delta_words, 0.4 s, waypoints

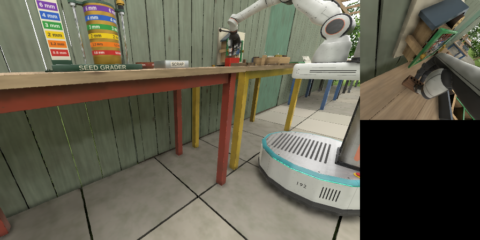R 502 -99 1611, -1 100 1, 45 0 89, 13, tips 22 50 176, 34 84 178, 8 84 178, -14 57 86, -30 56 78. Base. Camera 807, -1 33 94, 100 2 0

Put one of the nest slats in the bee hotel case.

R right 58 up 54 near 28 ccw 14 tipleft 1 close 13t503528489i498486495m499486494r500502494l500502496
